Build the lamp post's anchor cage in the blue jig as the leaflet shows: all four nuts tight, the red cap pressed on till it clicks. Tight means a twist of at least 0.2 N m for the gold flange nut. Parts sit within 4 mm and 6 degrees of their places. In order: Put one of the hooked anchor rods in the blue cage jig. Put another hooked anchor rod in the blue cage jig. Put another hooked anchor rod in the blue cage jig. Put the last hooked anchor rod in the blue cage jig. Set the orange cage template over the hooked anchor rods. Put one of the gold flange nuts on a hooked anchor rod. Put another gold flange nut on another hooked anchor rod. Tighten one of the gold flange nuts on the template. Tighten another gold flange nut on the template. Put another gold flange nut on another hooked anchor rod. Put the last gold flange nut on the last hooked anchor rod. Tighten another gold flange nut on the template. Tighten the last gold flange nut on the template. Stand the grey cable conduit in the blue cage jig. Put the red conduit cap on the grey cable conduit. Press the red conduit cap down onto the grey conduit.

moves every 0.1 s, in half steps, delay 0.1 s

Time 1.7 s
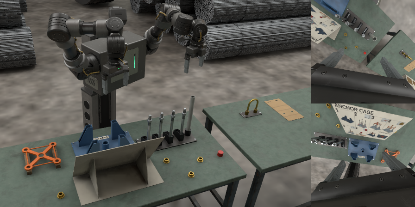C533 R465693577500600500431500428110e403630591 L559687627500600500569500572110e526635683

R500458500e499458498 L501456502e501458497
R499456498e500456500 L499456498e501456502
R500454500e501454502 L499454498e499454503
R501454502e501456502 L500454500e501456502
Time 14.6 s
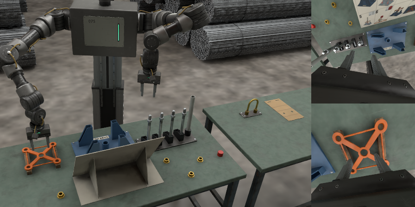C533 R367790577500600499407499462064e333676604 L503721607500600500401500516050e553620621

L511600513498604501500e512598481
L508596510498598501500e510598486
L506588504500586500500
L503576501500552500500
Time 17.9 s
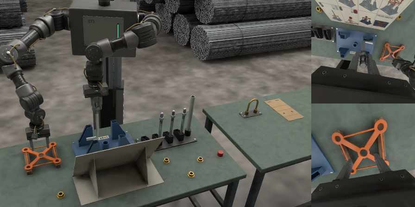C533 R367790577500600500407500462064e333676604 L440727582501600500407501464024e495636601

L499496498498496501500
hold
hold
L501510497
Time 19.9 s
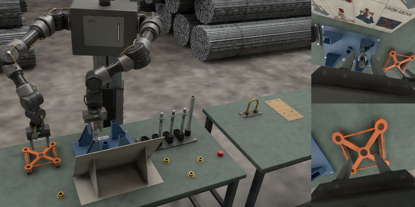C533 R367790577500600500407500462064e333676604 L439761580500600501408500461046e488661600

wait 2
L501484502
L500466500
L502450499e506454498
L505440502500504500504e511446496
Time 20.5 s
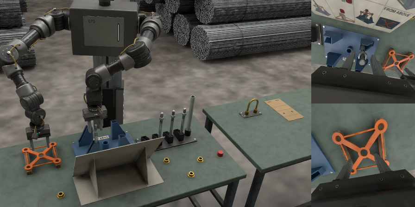C533 R367790577500600500407500462064e333676604 L439758580500600500408500461046e489659600

L526440514500522500500e537448496
L554450526500540500500
L584474534500550500500
L606492543500554500500
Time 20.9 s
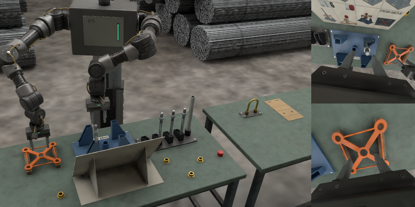C533 R367790577500600500407500462064e334676604 L444746583500600500403500475050e497648599

L612500547500554500500
L610500548502554499500
L608500549502552499500e598478520
L608498547500552500500
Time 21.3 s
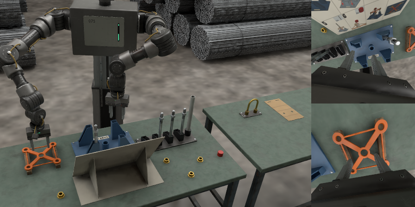C533 R367790577500600500407500462064e334676604 L468745593500600500401500516050e519643601

L610498548502554499500
L613500549502554499500
L613500549500554500500e609508551
L610500548500554500500e615514561
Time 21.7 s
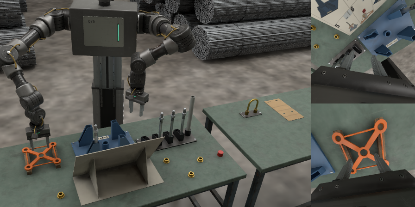C533 R367790577500600500407500462064e333676604 L492744603500600500416500554050e542640608

L608500547500552500500e615528574
L605504546499552498500e609526580
L583522536501548497500e578532564
L555544523501542497500e546536539
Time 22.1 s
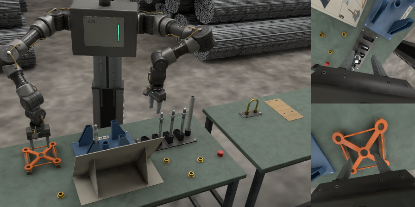C533 R367790577500600500407500462064e333676604 L515745613499600499443500582050e567644624

L525556510502526499500e518544515
L504556501500508500500e508554506
L499550498e501550502
L501536502500500500460e498534501
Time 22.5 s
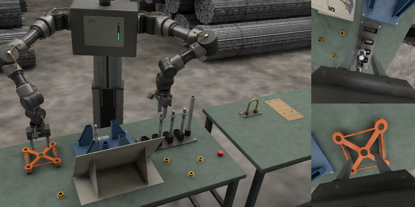C533 R367790577500600499407499462064e333676604 L523755617500600500461500592050e573654629

L501518502500500500460
L500506500498500501460
L500502500500500500464
hold
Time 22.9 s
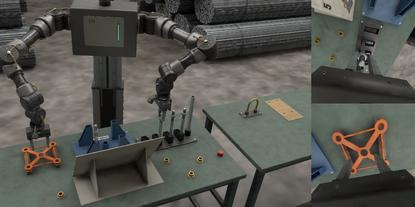C533 R367790577500600500407499462064e333676604 L523761617500600500461500592024e573659629

hold
hold
hold
L501484502
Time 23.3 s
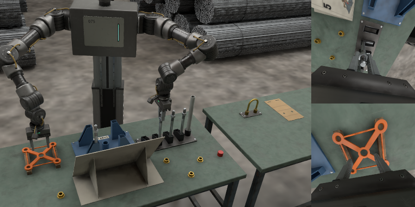C533 R367790577500600500407500462064e333676604 L523761617500600501461499592024e573659629

L498464501
L498444501
L496430499500496500500
L478422493498482501500
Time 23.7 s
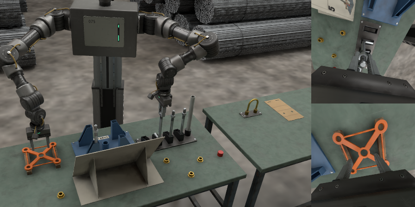C533 R367790577500600500407499462064e333676604 L523752617500600501460499592024e574654630

L457420486497468499500e467444472
L427430473499456498500e436444444
L401442465500452500500e412450431
L386446460500450500500e401452431
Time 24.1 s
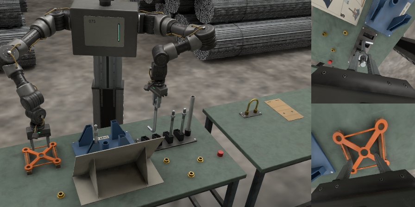C533 R368789577500600499407499462064e333676604 L512737613500600500438500578024e567643624

L387450463500448500500e398458440
L386454472498448501500e397464449
L385460479498448501500e393470455
L381468487500446500500e389478461
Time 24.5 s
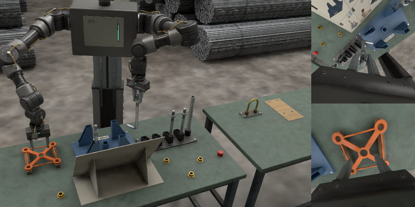C533 R367790577500600500407500462064e333676604 L487727605501600500413500549024e544634610

L375474493498444501500e377472469
L374486504498446501500e374470479
L375494512499446503500e376484486
L376502522501446502500
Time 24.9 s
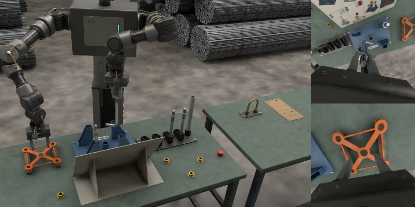C533 R367790577500600500407500462064e333676604 L460723604501600500401501511024e518628603

L378508528500448500500
L390512530500452500500
L396512530501456502500
L424508520501468502500
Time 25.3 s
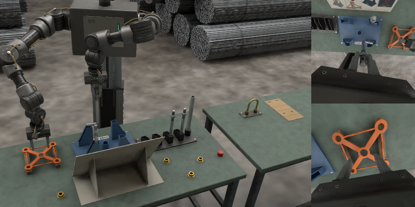C533 R367790577500600500407500462064e333676604 L434726610501600500404501473024e492632602

L454504514500480500500
L481500507498490501500
hold
hold
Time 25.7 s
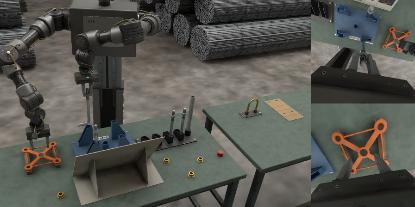C533 R367790577500600500407500462064e333676604 L425727613500600500408500460024e480635603

L502496499
L500498500
L498508501
L500520500503502501500
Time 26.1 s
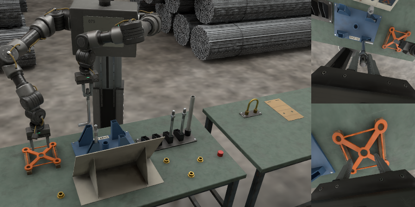C533 R367790577500600500407500462064e333676604 L425727612500600500408500460024e481635603

L502530499
L502538499
L501548502e489528500
L499558503
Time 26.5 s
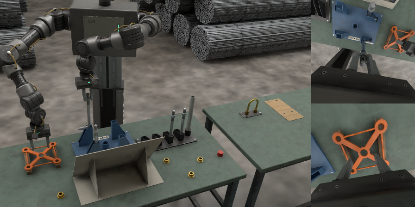C533 R367790577500600500407500462064e333676604 L425735612499600501408500461024e480640602

L499572503
L500584500
L502578499
L503558501
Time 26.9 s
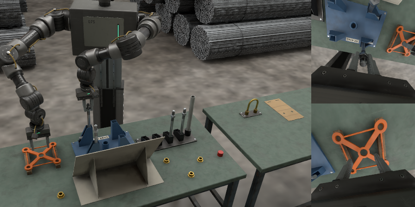C533 R367790577500600500407500462064e333676604 L425752612500600501408500461024e478652602

L503540501
L501526502500500500522
L500512500
L500502500
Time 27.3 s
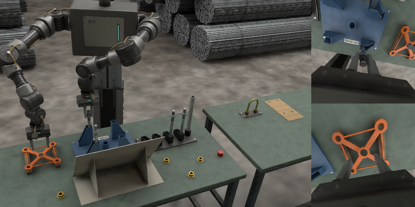C533 R367790577500600500407500462064e333676604 L425761613500600501408500461025e477660603

hold
hold
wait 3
L500484500
L500464500
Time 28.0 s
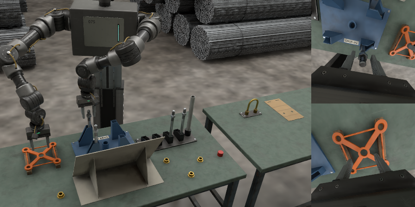C533 R367790577500600500407500462064e333676604 L425761613500600501408500461046e477660603

L502446499
L507436502500494500504
L537442504500478500500e541452490
L575456508500462500500
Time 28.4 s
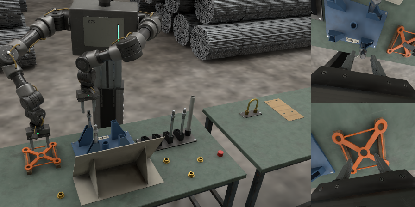C533 R367790577500600500407500462064e333676604 L425750613499600501409500459046e479653602

L605478509500454500500
L623496512500454500500
L627500512502454499500
L627500512501454497500e618496503
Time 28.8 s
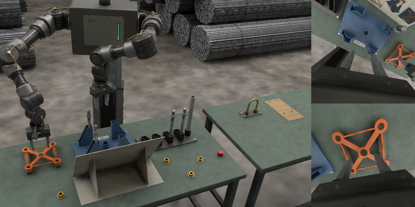C533 R367790577500600500407500462064e334676604 L446744614499600500426499433050e499649599

L625500513501454497500e621494512
L625500513501454497500e624496522
L627500512500454500500e631498534
L627500512500456500500
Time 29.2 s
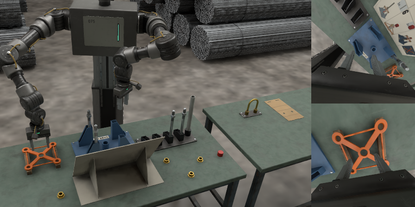C533 R367790577500600500407500462064e333676604 L474744617500600500454500411050e526648602

L627500512502454499500
L627500512501454497500
L624500514499456498500
L624500514499454498500e619498598
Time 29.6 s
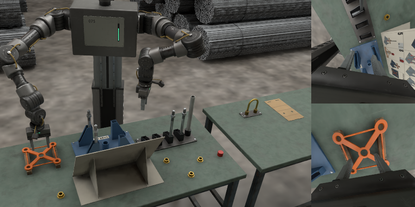C533 R367790577500600500407499462064e334676604 L501744620499600500487500401050e556648615

L625500513500454500500e609494610
L623504512502454499500
L601520511502456499500
L577540509499460498500
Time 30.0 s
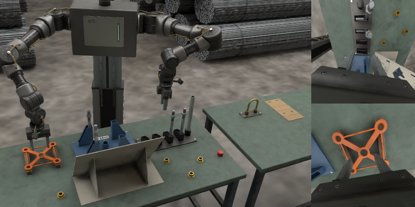C533 R367790577500600499407500462064e333676604 L528745623499600500521501402050e580648638

L539552503499476498500
L510556499
L499552498
L497540499499500498460
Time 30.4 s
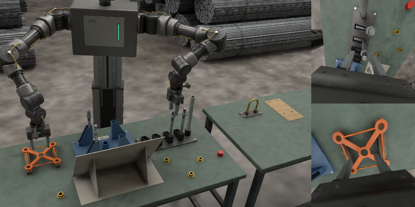C533 R367790577500600499407499462064e333676604 L539755624500600501540501408050e586655647

L498520501498500501460
L501506502498500501460
L501500502500500500469
hold
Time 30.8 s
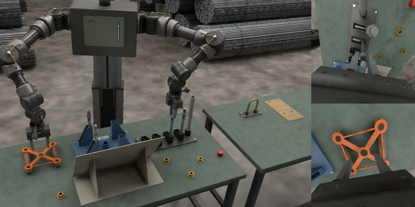C533 R367790577500600500407499462064e333676604 L539761624500600500540500408024e585658646

hold
hold
hold
hold
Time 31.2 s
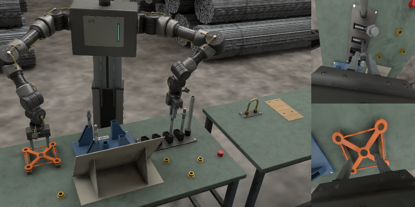C533 R367790577500600500407500462064e333676604 L539761624500600500540500408024e585658645

L501484502
L500468500
L500448500e504466505
L497430499500502500500e502456506
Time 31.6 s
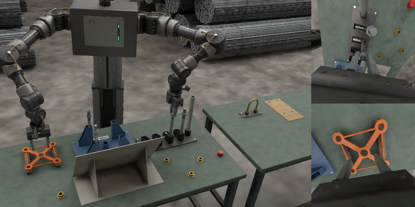C533 R367790577500600500407499462064e333676604 L539756624500600501540501408024e585657646

L487422492500516500500e497454499
L472424480500530500500e487456481
L446432460498540501500e460456448
L421442443498546501500e440452421
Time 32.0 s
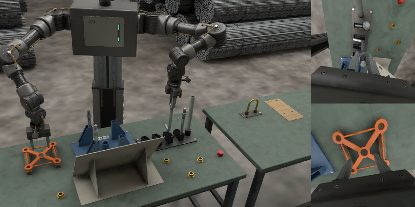C533 R367789577500600499407499462064e333676604 L535741621500600501526501403024e585647645

L407446435500548500500
L406448438500550500500
L399450449498554501500
L394454463496556501500
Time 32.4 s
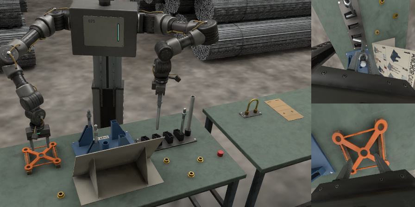C533 R367790577500600500407500462064e334676604 L515730607500600501488501401024e570638628

L391466486498558501500e404466438
L387474504500560500500e400470444
L385484524500560500500e397480449
L388494542498556501500e395490454
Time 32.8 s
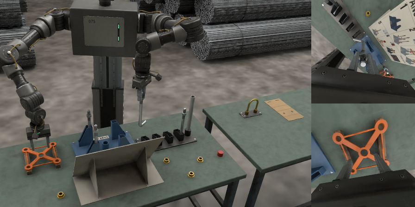C533 R367790577500600500407499462064e333676604 L491723605501600500446501416024e549630614

L396504560501552502500e390500460
L401510569501550502500e386502466
L410512570501546502500e386508472
L422512562502542499500e393510480
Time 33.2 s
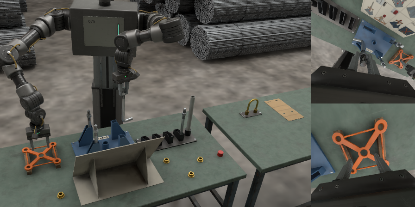C533 R367790577500600500407500462064e333676604 L468725618500600499418499443024e524630604

L443506543502530499500e421502492
L463502528500518500500
L484500514500508500500
hold
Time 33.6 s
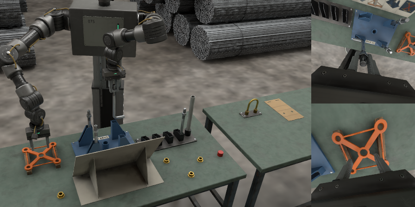C533 R367790577500600500407500462064e333676604 L457727626500600500408500460024e506631602

hold
hold
L500508500498500501500
L501520502
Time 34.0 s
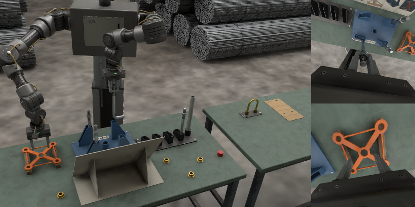C533 R367790577500600500407499462064e333676604 L457727626500600500408500460024e505631601

L501530502
L500536500
L501548502
L501558502
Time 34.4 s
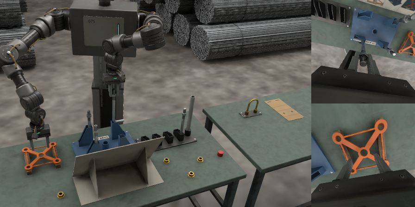C533 R367790577500600500407500462064e333676604 L457735627500600499408500460024e504638600

L500574500
L500584500
L501576502
L501558502e496548501
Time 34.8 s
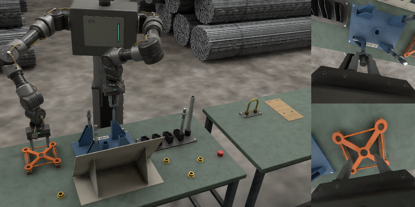C533 R367790577500600500407500462064e333676604 L457752627500600499408500460024e503653599

L501538502
L501526502500500500522
hold
L500502500
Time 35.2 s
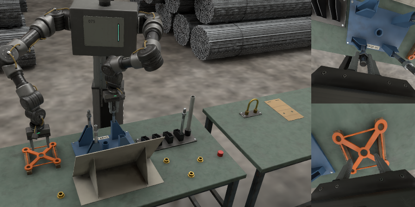C533 R367790577500600500407500462064e333676604 L457761627500600499408499460027e503662599

hold
hold
hold
L501482502
L501464502
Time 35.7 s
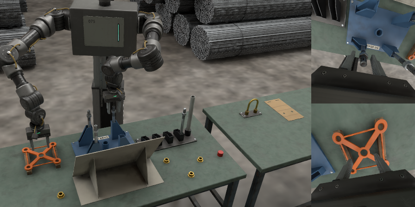C533 R367790577500600500407500462064e333676604 L457761626500600499408500460046e503663599

L500446500
L506434498500494500504
L537442491500476500500
L574458480500458500500
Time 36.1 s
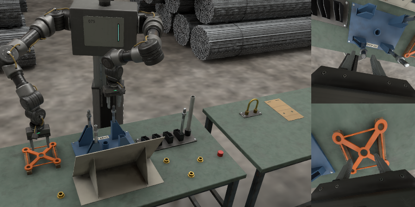C533 R367790577500600500407500462064e333676604 L457750626500600499409499459048e504653599

L604478472502448499500e618470516
L621494470502448499500e635482527
L625502475501450502500
L626500479500448500500
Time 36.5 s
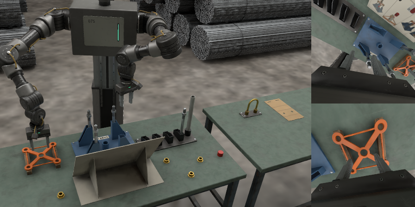C533 R367790577500600500407500462064e334676604 L478744621500600500428500430050e527646602

L627500487500446500500
L624500496500448500500
L625500507502448499500e621494591
L626500515501448497500
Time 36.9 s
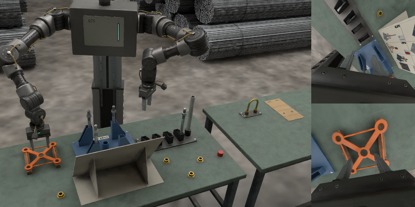C533 R367790577500600500407500462064e334676604 L505744618499600500461499408050e559647617

L622500522499448498500
L621500531500448500500
L621500538500448500500
L618504541499448498500
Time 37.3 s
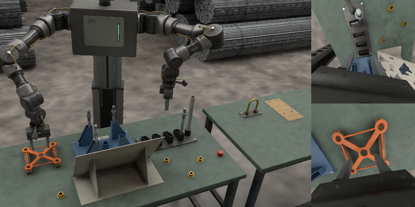C533 R367790577500600500407500462064e334676604 L532744623499600500500500400050e583647642

L597520536499452498500
L569538527502458499500
L536552511502474499500
Re498500501 L511558500e499532498
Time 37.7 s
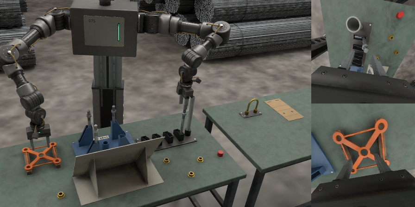C533 R367789577500600499407499462064e334676604 L553749631499600500536500407050e594652666

L499552498e497530491
L498540501499500498460e496522489
L500522500497500499460e498510494
L499506503498500501460e498506501
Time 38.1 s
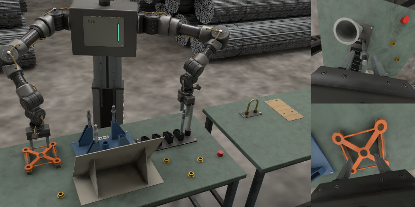C533 R367790577500600500407500462064e333676604 L555760631500600501540501408050e594658665

L500500500500500500462
hold
hold
hold
